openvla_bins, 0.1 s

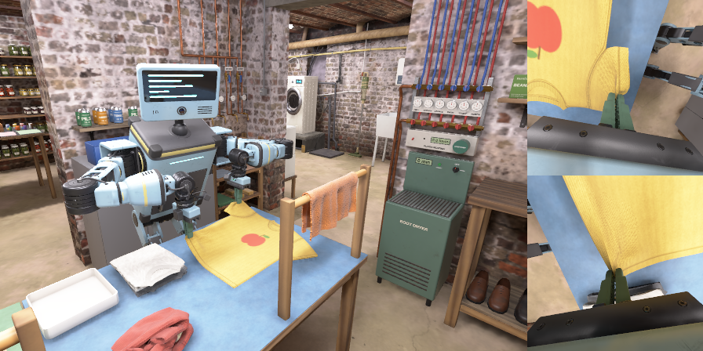R -281 221 1146, 2 94 35, 73 23 -65, 4. L -117 117 1408, -3 96 29, -72 -22 65, 3. Base. Camera 1478, 1 -95 -32

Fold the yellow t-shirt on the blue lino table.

126 119 127 130 128 126 0 128 116 125 126 127 130 2 128 128 128
